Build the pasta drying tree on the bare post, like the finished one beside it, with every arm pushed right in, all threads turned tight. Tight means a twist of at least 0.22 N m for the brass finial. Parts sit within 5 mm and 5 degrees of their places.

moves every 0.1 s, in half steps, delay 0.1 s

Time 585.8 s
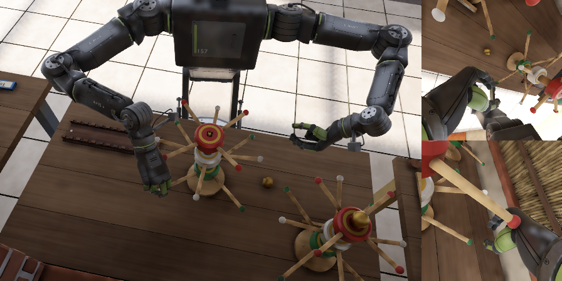C559 R474714338484598489557499418030t515524625i523569626m507569625r490540566l479539559e404673406 L576699378413521546492404527030t515476625i523431625m506431625r490460566l478461559e646658434

R525506517
R522504514
R518502511
Rt499500500
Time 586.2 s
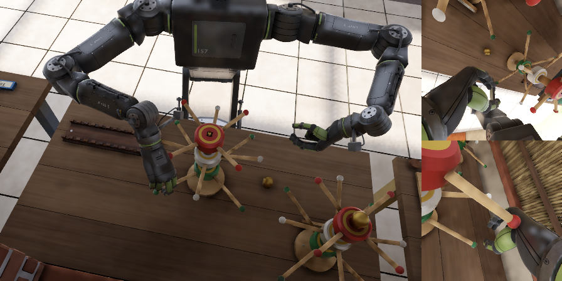C559 R477715340485598489557500418030t515524625i523569626m507569625r490540566l479539559e405674405 L576699378413521546492404527030t515476625i523431625m506431625r490460566l478461559e646658434

hold
R511500510
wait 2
R510500508 L503508501497502497500t500506500i500494500m500494500e498492496
R507498506 L505518498491504491500t500514500i500486500m500486500
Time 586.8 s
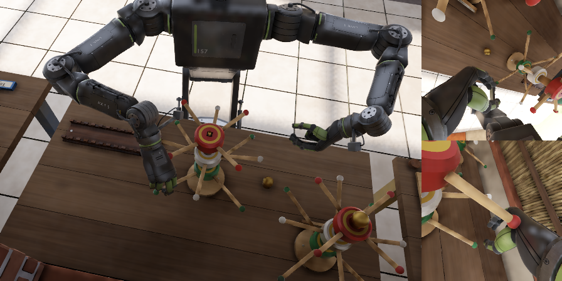C559 R477715340486598489557500418030t514524625i523569626m507569625r490540566l479539559e405674405 L576699378413521546491404527030t515476625i523431625m506431625r490460566l478461559e646658434

R497494499t501501499 L510536493483508481500
R488486492 L516554491474510472500
R482466489t501500500 L515564495469514466500
R475450489498500501500 L512570503466516463500
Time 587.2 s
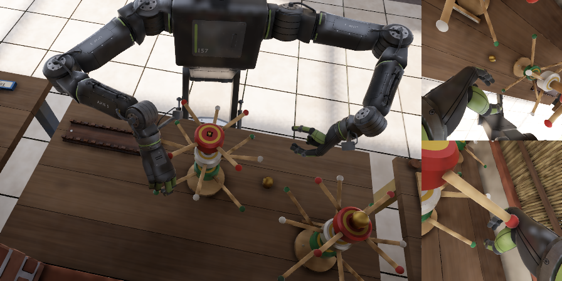C559 R476714339484598488558500418029t515525624i523569626m507569625r490540566l479539559e405673405 L578707376420538546481410540056t515489625i523417625m506417625r490460566l478461559e646657433

R467444495502500490500 L506568513463518462500
R458444504506498480500 L502562519462518460500
R440464514511496466500 L498556519463518462500
R427482522514496454500 L491554515463520462500
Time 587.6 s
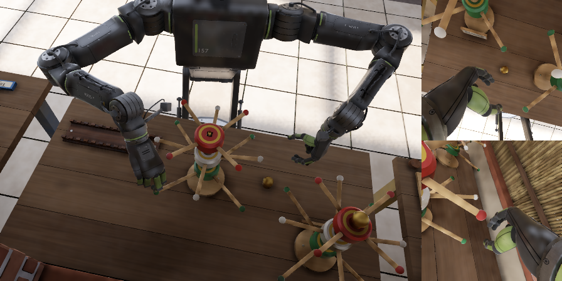C559 R470703338491599490558497419030t515524624i523569626m507569625r490540566l479539559e401669409 L581723378441570541465432565058t515490625i523417625m506417625r490460566l478461559e646659435

R425496532514496448500 L486548502465520461500e491494471
R429504541510496445500 L482546489464520459500
R443508548506496445500 L480546476464522459500
R454512549503498448500 L477548469465520461500
